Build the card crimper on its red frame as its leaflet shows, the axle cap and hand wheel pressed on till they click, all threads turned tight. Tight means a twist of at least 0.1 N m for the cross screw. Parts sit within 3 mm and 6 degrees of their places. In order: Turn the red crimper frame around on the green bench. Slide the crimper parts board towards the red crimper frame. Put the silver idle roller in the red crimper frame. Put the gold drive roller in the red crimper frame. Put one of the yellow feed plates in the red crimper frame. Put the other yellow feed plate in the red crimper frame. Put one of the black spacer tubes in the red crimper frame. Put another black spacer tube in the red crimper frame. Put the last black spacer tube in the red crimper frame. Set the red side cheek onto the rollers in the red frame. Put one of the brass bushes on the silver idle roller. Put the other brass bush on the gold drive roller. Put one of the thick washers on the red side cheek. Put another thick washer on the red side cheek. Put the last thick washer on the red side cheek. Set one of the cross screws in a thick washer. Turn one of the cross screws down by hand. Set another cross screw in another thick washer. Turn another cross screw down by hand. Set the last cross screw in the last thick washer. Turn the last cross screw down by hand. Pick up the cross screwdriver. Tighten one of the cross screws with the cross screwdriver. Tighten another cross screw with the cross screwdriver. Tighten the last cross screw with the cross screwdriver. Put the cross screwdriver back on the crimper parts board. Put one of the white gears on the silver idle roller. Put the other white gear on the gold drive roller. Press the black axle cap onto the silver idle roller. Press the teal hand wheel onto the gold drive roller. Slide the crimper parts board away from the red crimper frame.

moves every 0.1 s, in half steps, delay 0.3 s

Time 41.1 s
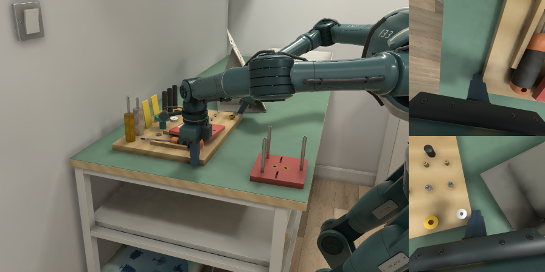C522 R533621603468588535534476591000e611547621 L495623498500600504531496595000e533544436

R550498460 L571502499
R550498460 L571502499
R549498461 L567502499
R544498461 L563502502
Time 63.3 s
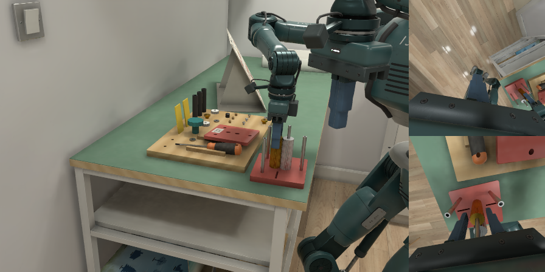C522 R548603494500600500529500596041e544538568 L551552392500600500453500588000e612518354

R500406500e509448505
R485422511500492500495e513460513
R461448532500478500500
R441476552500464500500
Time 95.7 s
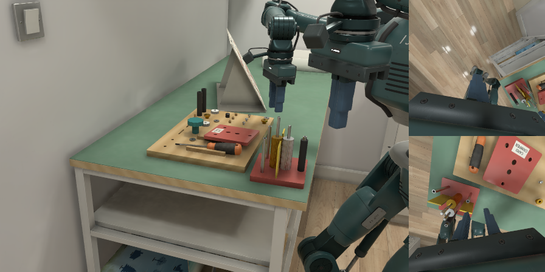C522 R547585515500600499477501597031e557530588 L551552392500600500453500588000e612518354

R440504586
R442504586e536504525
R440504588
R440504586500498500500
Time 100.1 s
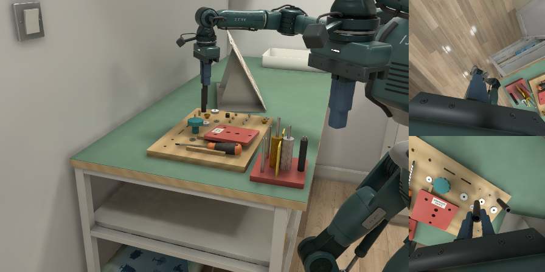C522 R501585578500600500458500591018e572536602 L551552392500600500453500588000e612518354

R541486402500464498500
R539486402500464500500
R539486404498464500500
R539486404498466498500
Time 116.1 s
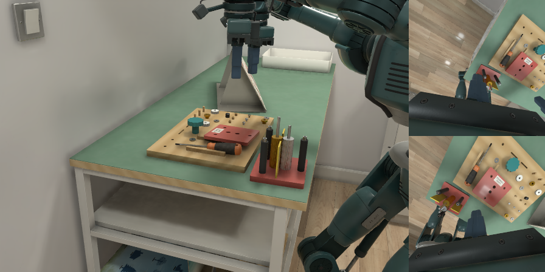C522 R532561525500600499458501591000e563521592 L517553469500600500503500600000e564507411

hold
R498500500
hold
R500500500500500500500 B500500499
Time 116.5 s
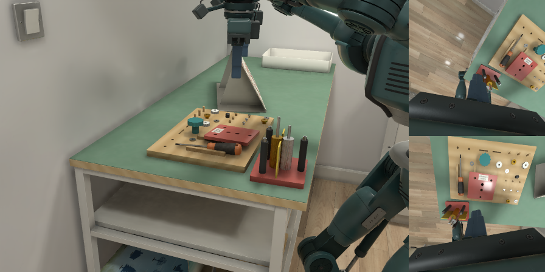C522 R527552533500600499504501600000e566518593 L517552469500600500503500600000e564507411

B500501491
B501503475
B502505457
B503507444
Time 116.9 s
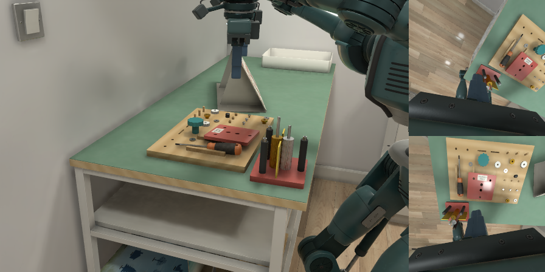C522 R527552533500600500505500600000e566518593 L517553469500600500503500600000e564507411

B503507437
B503508434
B503507438
B502506447
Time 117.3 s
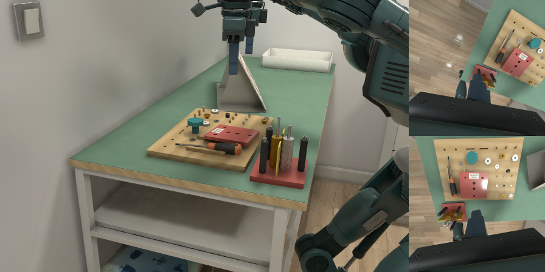C522 R533552543500600500516500599000e579518598 L516553481500600500514500599000e556507418

B502504460
B501503477
hold
hold
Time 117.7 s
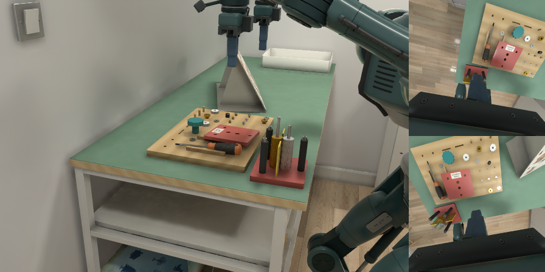C522 R545552558500600499534501594000e600518604 L517553500500600500532500595000e545507431

hold
hold
hold
hold
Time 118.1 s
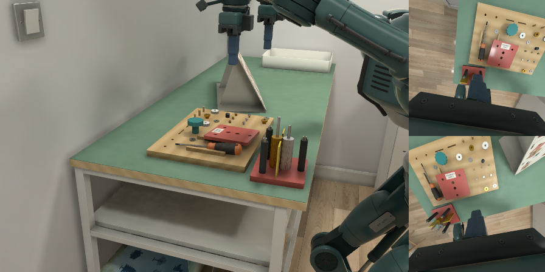C522 R547552561500600500538500593000e605518604 L517553504500600500536500593000e542507434

R484544503496500502500 L495540513
R468588506493500503500 L488582527498500501500
R460608510490500502500 L484602536
R461604507489500505500 L485596534498500501500
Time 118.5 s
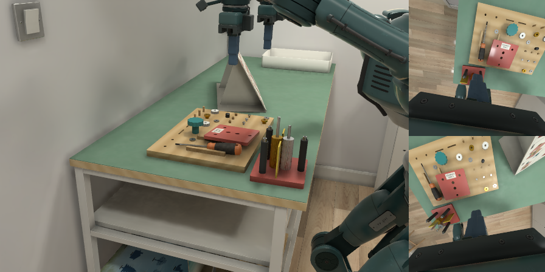C522 R547552561499600499538501593000e605518604 L517553504500600501536499593000e542507434

R463604506489500505500 L488596532
R463604506491500504500e490534502 L486596533499500503500
R462604509491500504500e486528498 L486596533
R461602507491500504500e486532498 L488594532
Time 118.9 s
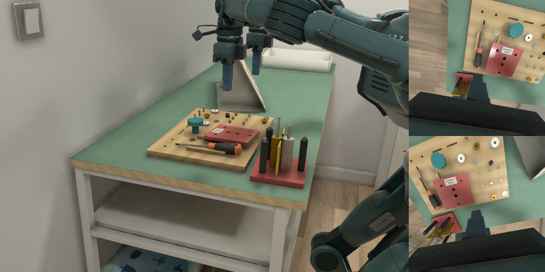C522 R539575562497600492538508592000e603526606 L514574511500600499536501593000e540516440

R468600506491500504500 L489588525498500501500
R473592504494500505500 L491578519
R486560502 L494552511
R496526500 L499524503
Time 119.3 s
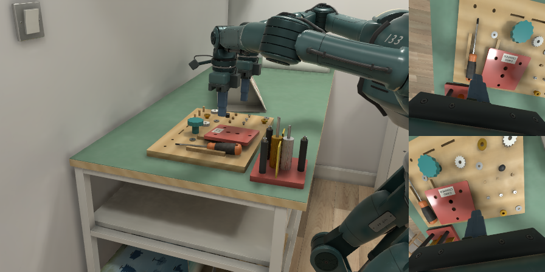C522 R531598564495599486538515591000e600534606 L512595518499600498536502593000e539528449

hold
R500502500
hold
hold
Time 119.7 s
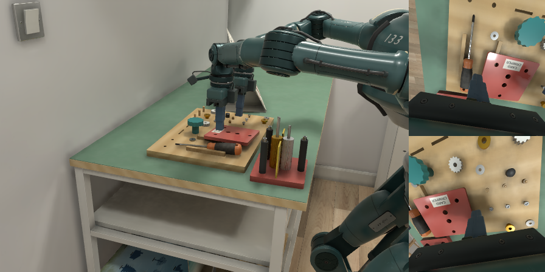C522 R528609565493598484537518591000e598539605 L511605520499600497536503593000e540535454

R498512496 L501514502
R496526491 L502528504500498500500
R495534489497500499500 L503534505
R496532491 L502530504
R497524495 L503524501
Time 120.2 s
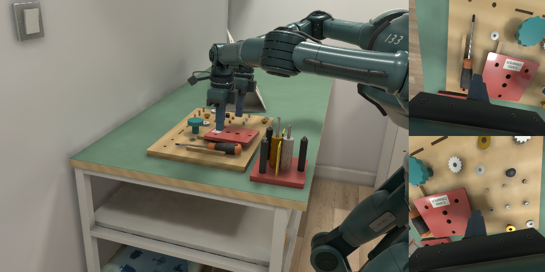C522 R528610564493598484537518591000e597540605 L511606520499600497536503593000e540536454

R498516496 L500516500
R499514498 L499514498
R499512498 L500514500
R497506493 L503510505
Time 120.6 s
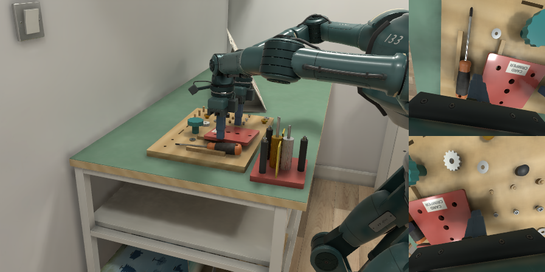C522 R527616562493598483538518591000e595543604 L511612521499600497535503593000e540540455

R496502486 L504504514
R493502481 L506502517
R492500477 L507502521
R492500477 L510502522
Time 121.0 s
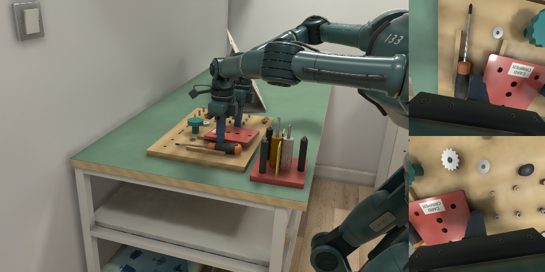C522 R527618562493598483538518591000e594543604 L512615521499600497535503593000e541541456

R492500477
R492496477 L514498520
R492486477495498503500 L514490520
R493462479500498500500 L514474520513502494500
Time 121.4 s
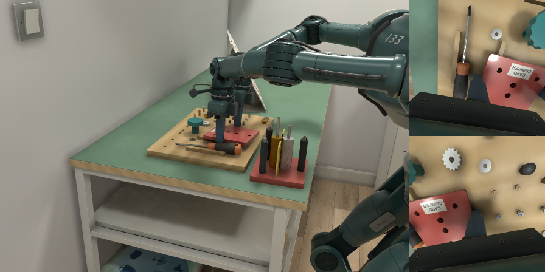C522 R527618561494599485538516591000e593543603 L511615522498600495535506594000e542542458

R493438481506498499500 L514458520519502493500
R493426479508498498500 L514450520521500493500
R493426481506498499500e486460489 L514448520519500493500
R492428482 L515442522515502493500
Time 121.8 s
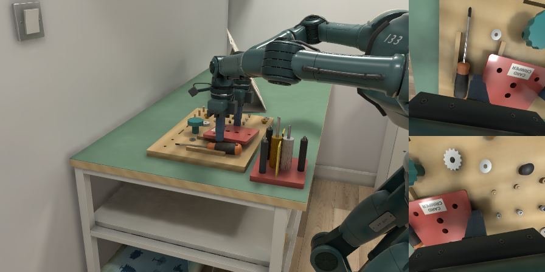C522 R527616561496599487539513591000e592542602 L511613522498600495535505594000e541540457

R493434481 L516440521
R493454481 L516458521
hold
L514494520
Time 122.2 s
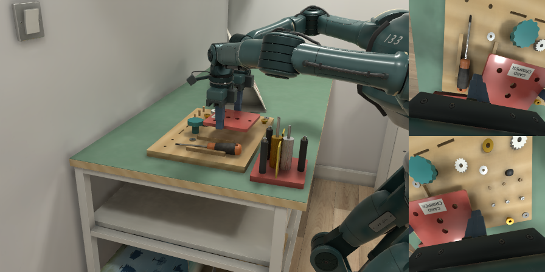C522 R527602561499600496539504592000e591535601 L511603522501600504535496594000e539535451

hold
hold
R503470463 L528472503507500497500
R512446446493496503500 L537448485
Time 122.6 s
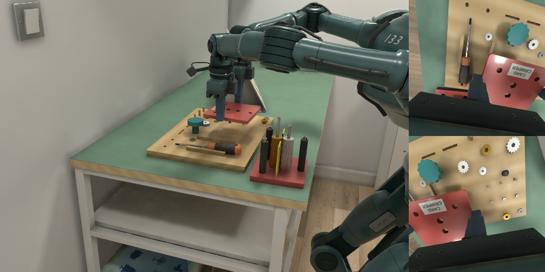C522 R527597561499600496539504592000e591533601 L511598522501600504535496594000e539533451

R520432438 L542434476
R520436438 L542438476507500497500
R520442438493496503500 L544444475507498497500e500456447
R524446434 L546448470
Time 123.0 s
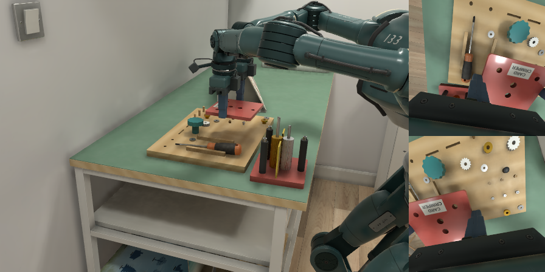C522 R528593558499600496538505592000e591531601 L513593518501600504534496594000e538529446

R528456427494496505500 L549458464507498497500
R530468422493496503500 L551468459
R531480420493496503500 L552482456506498495500
R533488419493494503500 L552488456
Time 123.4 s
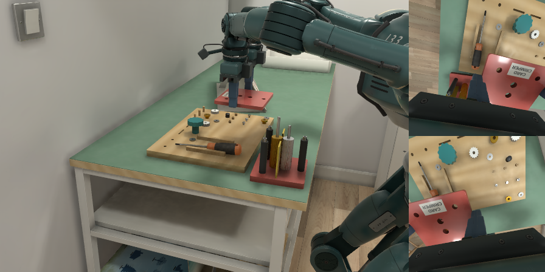C522 R534581549499600496537504593000e591526600 L520582509500600504533496594000e537519434

R533494419e479480479 L554494455508498494500
R533494419493496503500e475480474 L554494455509498496500
R533496419493496503500 L553496453507498497500
R535496418491496504500 L550498455507498497500
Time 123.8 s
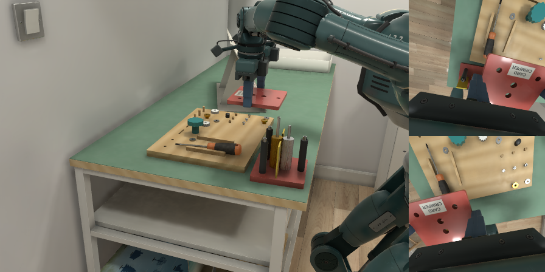C522 R542578535499600496534504594000e588523597 L528579495500600504531497595000e538515419

R532498421491496504500 L549500458507498497500
R527502426 L545502464507498497500
R516508444 L532508483
R506512464491498504500 L517512503
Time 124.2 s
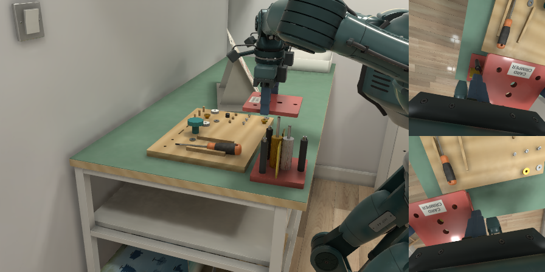C522 R550578522499600496532504595000e583520591 L538579482500600504528496596000e541514405

R496508478 L509508515
R495500480 L508500518
hold
hold
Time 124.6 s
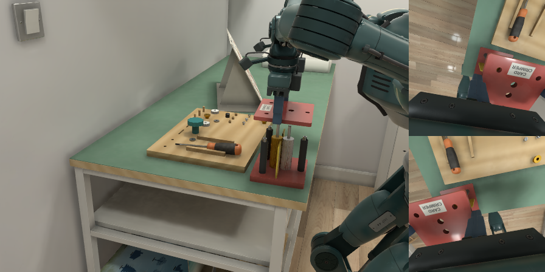C522 R555580514500600497530503595000e578519587 L543581474500600504527496596000e543515398

hold
R493492485490500502500 L504494518509502496500
R493492490 L503492516508502494500
R495496489 L503496516
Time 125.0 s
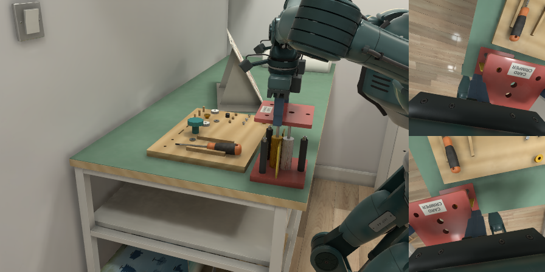C522 R555581514500600496530503595000e578519587 L543582474501600503527497596000e543515397

R497504488 L504504514
R496520486 L504520514
R496536486 L504536514505500497500
R496542486 L504542514
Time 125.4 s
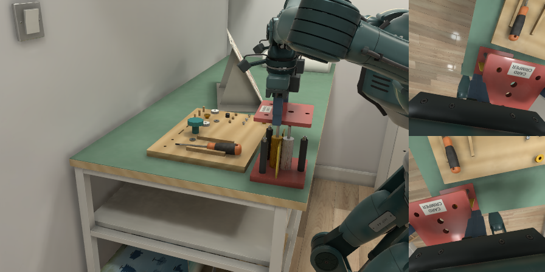C522 R555581514500600495530505595000e579520587 L543582474502600504528496596000e543515397

R496538486 L506540513
R496526486 L506526513
R497514488 L505514515
hold
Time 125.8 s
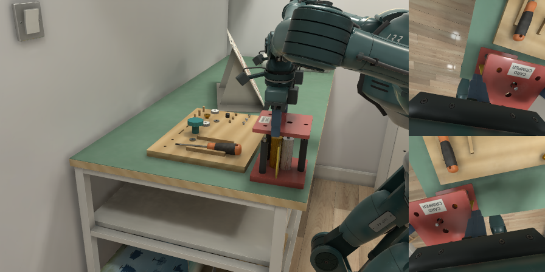C522 R555590514500600495530505595000e577524588 L543590474503600504527496596000e541519398

L504498514
hold
hold
R495498485494500501500 L505498511
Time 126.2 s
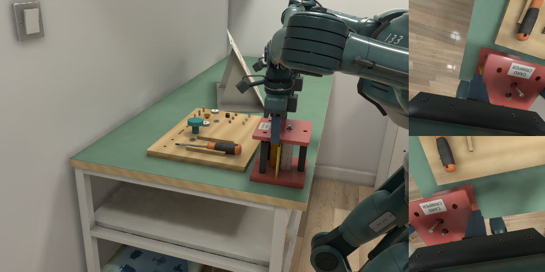C522 R555593514500600495530505595000e577526588 L543594474503600504527496596000e540521399

L507498510505500497500
R495498485492500502500
R496496486 L506496513
hold
hold
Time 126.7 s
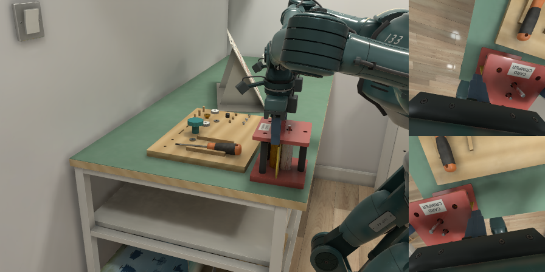C522 R555594514501600495530505595000e576526587 L543594473503600504527496596000e540522399

R496494486495500503500
L504496514
R496498486 L504500514
R496502486 L504502514
R496504486e498498496 L504504514
R496504486 L504504514e499500503
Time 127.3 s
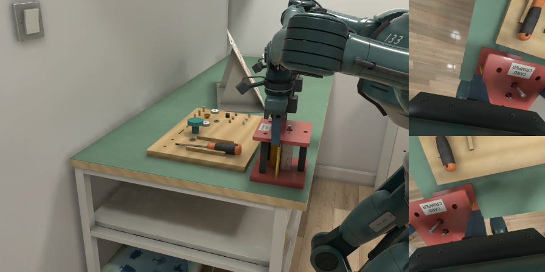C522 R555594514501600494531505595000e576527587 L543595473503600503527496596000e540522399

Le500496500
L504496514
hold
hold
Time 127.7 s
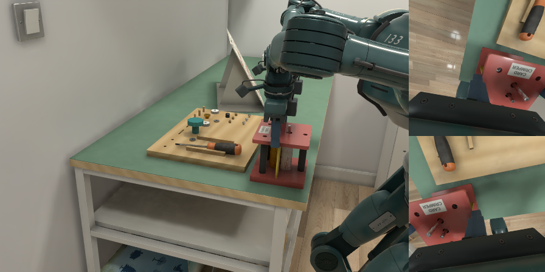C522 R555596514501600494531505595000e576526587 L543596473503600503527496596000e540522399

R496498486 L504498514
R496500486 L504500514
R496502486 L504502514
R497500488 L506502513
R498498496 L503500505
R501498506 L499498494
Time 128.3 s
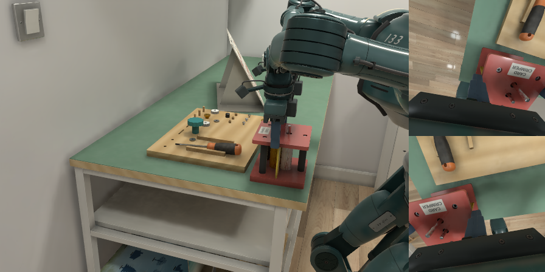C522 R555596514501600494531505595000e576527587 L543597473503600503527496596000e540522399

R505498515 L497498484
R507496521 L495496480
R504482518 L495482485
R502464514 L494464487
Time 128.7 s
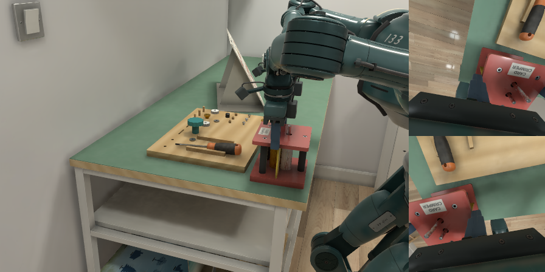C522 R555597514500600493530507595000e577527588 L543597473504600505527494596000e541523397

R505440520 L494442478
R508430527 L491430471
R507452521 L495452480
R503484507 L499484494
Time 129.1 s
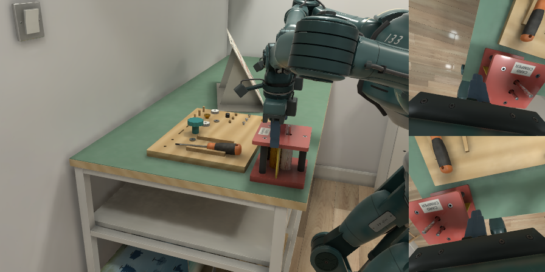C522 R556592518500600491530508595000e581526592 L542593469504600506527493596000e543522393

hold
hold
R495518542502500499532 L485482472498488501540
R489536586504500500500 L469464442498474501540e535490451
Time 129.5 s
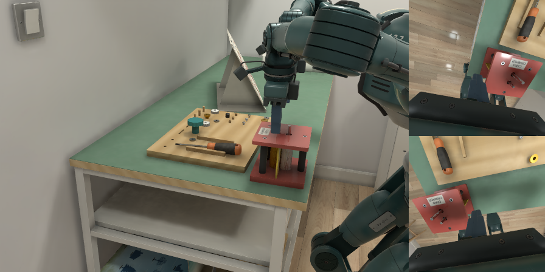C522 R557583522499600491530508595000e586523596 L541584465504600506527493596000e546518388

R489542604504500500500 L464456431497468499540e542490443
R491542604504498500500 L464458433497468499537
R489544604504498500500 L464458431496466500500
R488542603504498500500e558520526 L464458431496466502500
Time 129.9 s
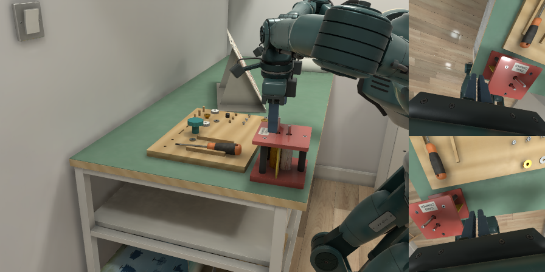C522 R556586531500600493530507595011e592526600 L538580459503600506518494598009e550517382

R488542603506498499500 L465458430496468502500
R489542600 L465458430496468500500
R491550590504498500500 L464458431496468500500
R492552572505498502500 L463460434496468500500
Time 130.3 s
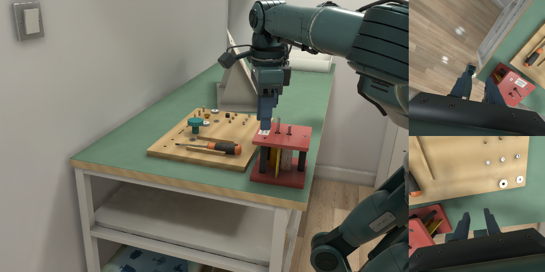C522 R554596554500600496529504596032e606532609 L530570444502600505493496600045e558517372

R494538540 L462458432496468502500e522492485
R497520512 L464458431496468502500
R500506500 L466458432498468501500
L468462436497470499500
